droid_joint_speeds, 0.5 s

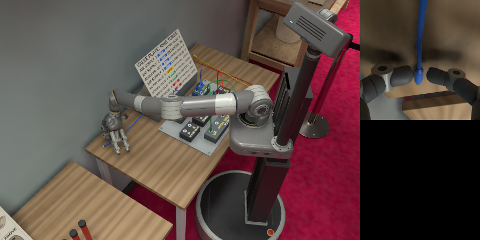R joints -20 85 -59 62 69 83 153, 805 2 856, 19 32 -93, -75 66 8, 17, tips 0 -21 158, 30 125 157, 0 19 161, -30 124 158. Torso joints 861. Base. Camera 298 1147 2344, 7 -67 -74, -99 -10 0

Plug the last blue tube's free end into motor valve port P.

[0.02, 0.03, 0.02, -0.03, 0.02, -0.03, 0.01, 0.92, 0.000, 0.005, 0.002, 0.000, 0.000, 0.000, 0.000, -0.010, 0.000, 0.000, 0.000, 0.000, 0.000, 0.000, 0.000, 0.000]
